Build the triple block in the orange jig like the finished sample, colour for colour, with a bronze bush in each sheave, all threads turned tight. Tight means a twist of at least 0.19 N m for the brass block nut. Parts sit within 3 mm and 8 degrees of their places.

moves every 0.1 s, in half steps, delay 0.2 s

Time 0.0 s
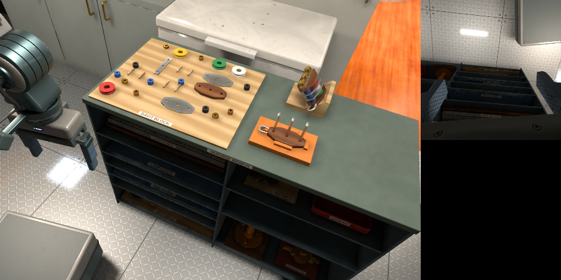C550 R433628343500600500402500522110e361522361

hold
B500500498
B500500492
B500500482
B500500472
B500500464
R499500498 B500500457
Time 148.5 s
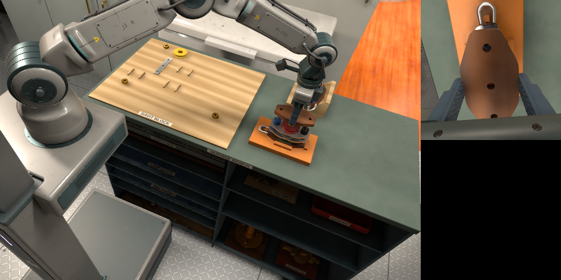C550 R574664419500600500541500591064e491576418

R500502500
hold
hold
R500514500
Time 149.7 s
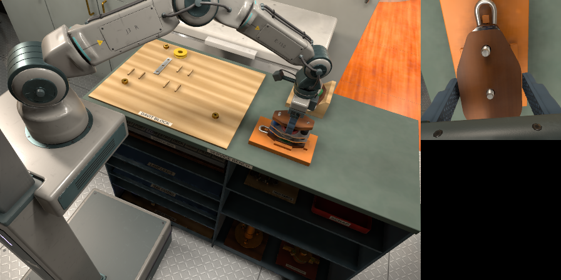C550 R574672419500600500541500591075e493580418

R499456503
R482434515500494500500
R462430529498486501463
R439450549498476501500
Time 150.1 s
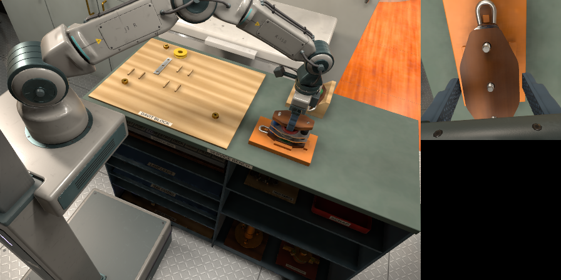C550 R573666420500600500540500592075e490574418

R424478563500470500500
R416496571501466502500
R415502573501466502500
R415508573500466500500
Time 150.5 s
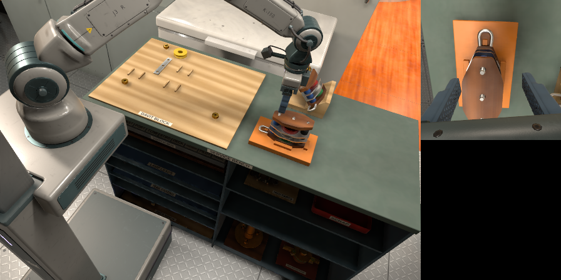C550 R560657431501600500523500597075e479560425

R414512571500466500500
R414514571498466501500
R414516571499466503500
R414518571501466502500
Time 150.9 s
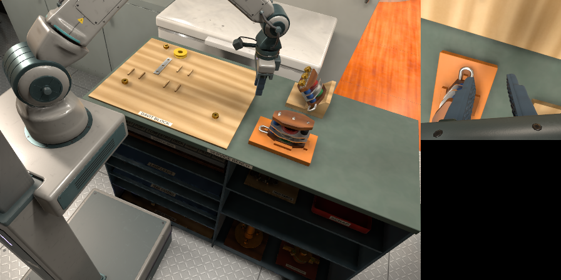C550 R541659446500600500497500600038e468552431

R416518571500466500500
R416520571500466500500
R416520573500466500500
R418522570500466500500
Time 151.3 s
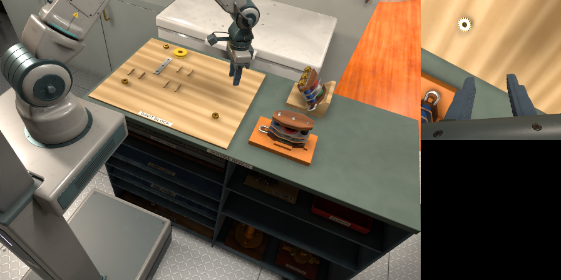C550 R525662459500600500475500597038e461548435

R416522571501466502500e461500532
R416520571501466502500
R415520573500466500500
R416520571500466500500
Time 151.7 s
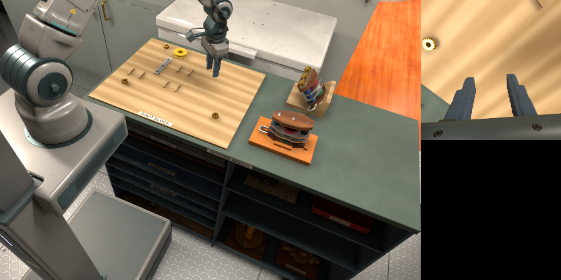C550 R505668476500600500449500586038e451547443

R416522571500466500500
R416522571500466500500
R416524571500466500500
R418528570500466500500
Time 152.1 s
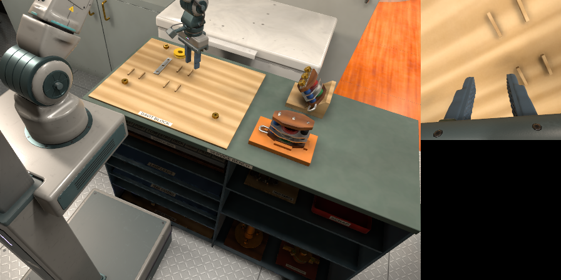C550 R487672491500600500429500570038e443549450

R421532567500466500500
R427538562500470500500
R437540554500474500500
R455536539501482502500
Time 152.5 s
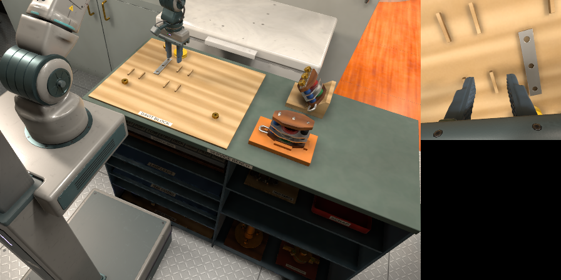C550 R469678505501600500414501551038e437554458

R474528523
R488516509
hold
R499500498500498500500
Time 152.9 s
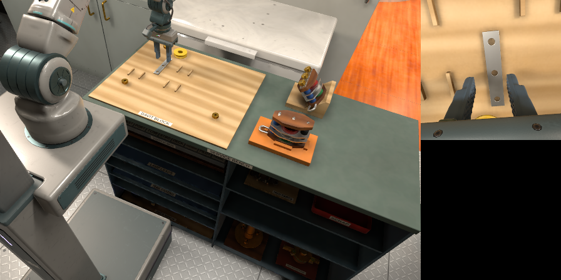C550 R461685512500600500409500541038e435559462

R502498499
R502498499500500500500
R500500500
hold
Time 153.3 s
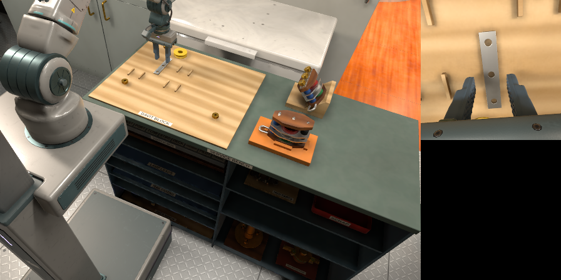C550 R460685512500600500409500540038e435559462

R500510500
R501528502
R499538503
R499536503
R500522500
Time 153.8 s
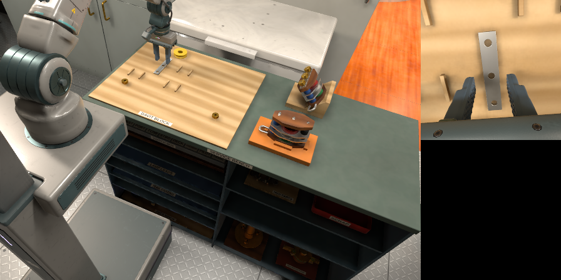C550 R460689512500600500409500541038e436563464

R502512499
hold
hold
R500500500500500500462
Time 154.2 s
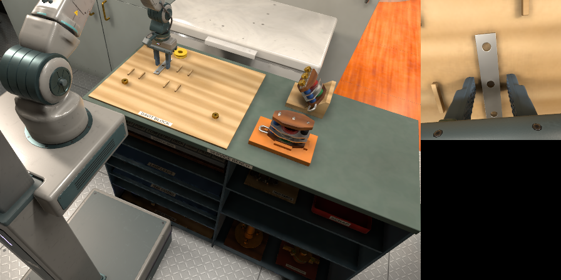C550 R460694513500600500409500541038e436565465

hold
hold
hold
hold
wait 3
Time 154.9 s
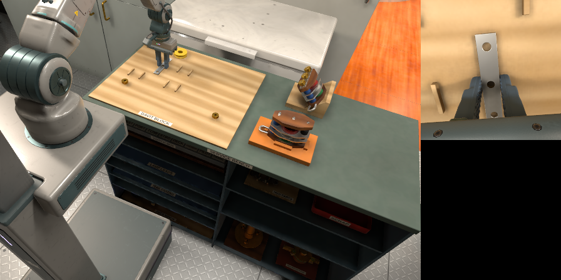C550 R460694513500600500409500541021e436565465

R500496500
R502480499
R507460495
R529444476500512500500
R553440454500524500500
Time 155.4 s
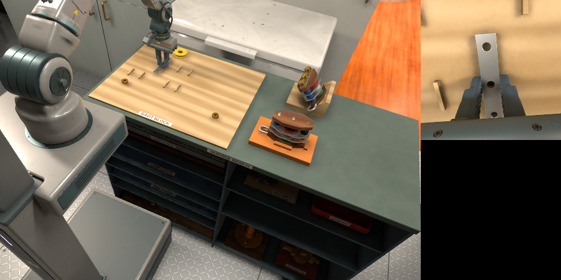C550 R461691513500600500409500541022e436564465

R571450439500530500500
R579462431500532500500
R584472429500534500500
R584476429500534500500
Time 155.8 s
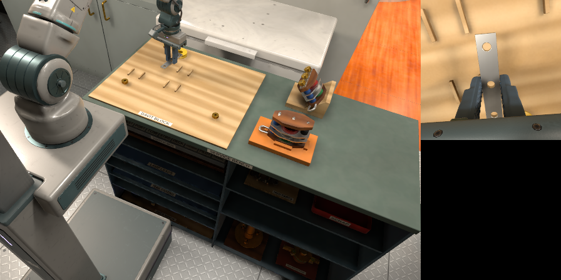C550 R475679501500600500419500558022e441554455

R584478427500534500500
R584478429500534500500
R584480429500534500500
R584480429499534498500
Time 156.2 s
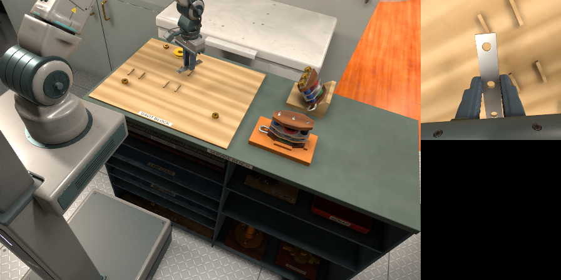C550 R493674486500600500436500577022e449550447

R584480429499534498500
R584478429500534500500
R584478429500534500500
R584478429500534500500
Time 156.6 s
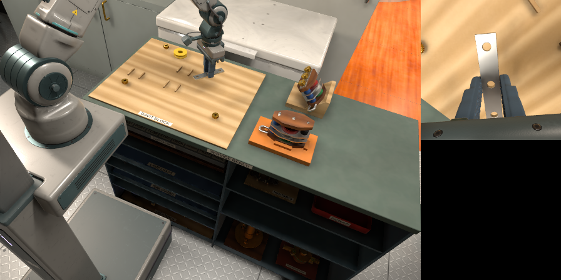C550 R511670471500600500457500590022e457550441

R582480430500534500500
R584480427500534500500
R584480427500534500500
R584478429500534500500
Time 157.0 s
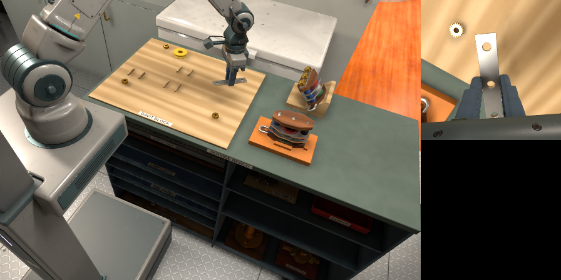C550 R527666458500600500478500598022e463551436

R584480429499534498500
R584480429499534498500
R584482429500534500500
R582482430500534500500
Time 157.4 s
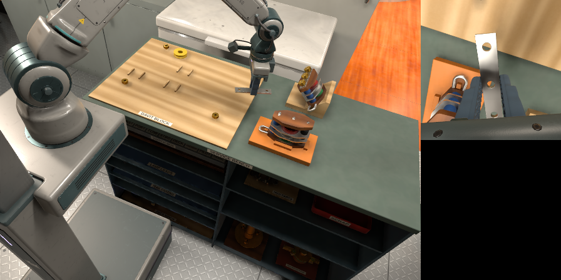C550 R547662441500600500507500600022e474556429

R582486430500534500500
R579490433499532498500
R570502441499528498500
R555512453500522500500
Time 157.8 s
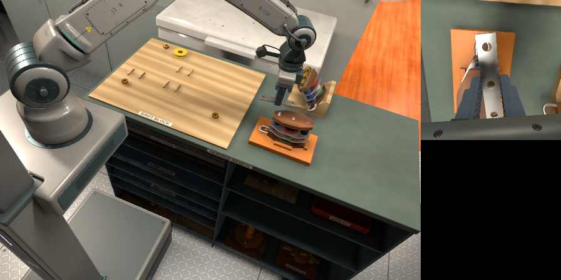C550 R565659427500600500531500595022e484566422

R532520473500512500500
R515522488
R506514498
R502504499
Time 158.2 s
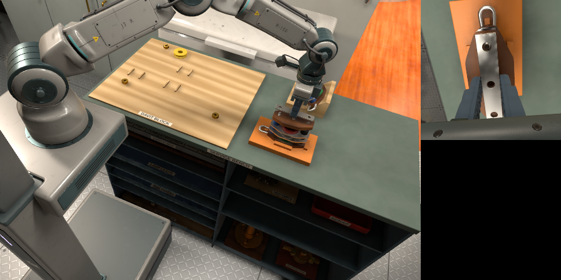C550 R573662420500600500541501591022e491574417

hold
hold
hold
hold
R501502497500502500500
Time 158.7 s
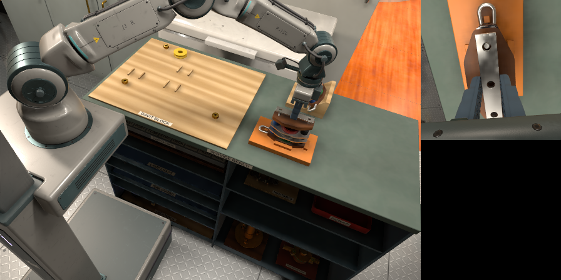C550 R574663420500600500541500591022e491575417

R503504497
R501508497
R500510500
R498510501
R500510500
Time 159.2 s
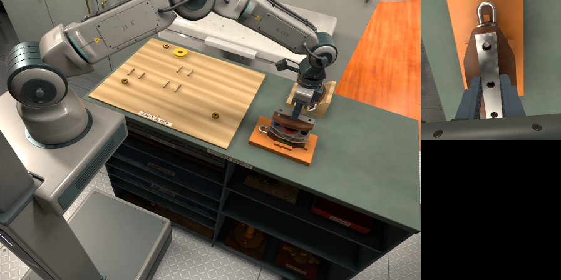C550 R574664419500600500542500591022e491576417

hold
hold
hold
hold
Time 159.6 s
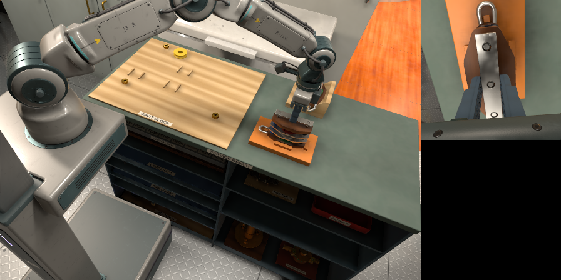C550 R574666419500600500542500591022e492577417

hold
R500514500
R500526500500500500510e503514507
R500522500500500500509e503512507
Re501504502
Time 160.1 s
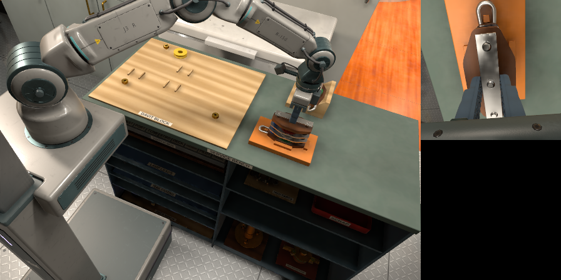C550 R574669419500600500542500591029e492578418

hold
hold
hold
R499498498
R499480498
